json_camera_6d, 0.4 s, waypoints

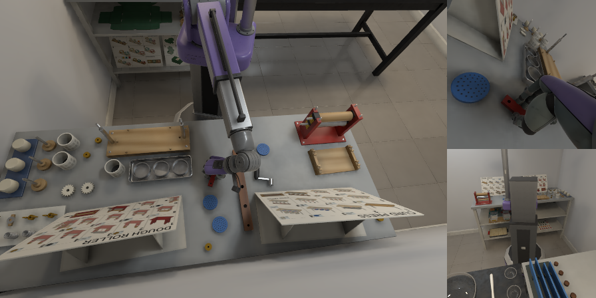R -45 115 865, -7 43 90, -97 -23 4, 15, tips 15 31 121, 23 62 122, 6 61 122, -8 29 69, -16 30 60. Base. Camera 1705, 7 -43 -90
{"arm": {"position": [-0.045, 0.115, 0.865], "rotation": [-0.227, 0.870, -0.438, -0.971, -0.234, 0.040], "gripper": 0.015, "thumb": [0.015, 0.031, 0.121], "index": [0.023, 0.062, 0.122], "middle": [0.006, 0.061, 0.122], "ring": [-0.008, 0.029, 0.069], "little": [-0.016, 0.030, 0.060]}, "base": [0.000, 0.000, 0.000]}

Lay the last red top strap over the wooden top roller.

{"arm": {"position": [-0.009, 0.090, 0.829], "rotation": [-0.052, 0.936, -0.348, -0.999, -0.044, 0.030], "gripper": 0.001, "thumb": [0.017, 0.045, 0.117], "index": [0.023, 0.057, 0.121], "middle": [0.006, 0.055, 0.120], "ring": [-0.008, 0.028, 0.065], "little": [-0.016, 0.031, 0.058]}, "base": [0.000, 0.000, 0.000]}
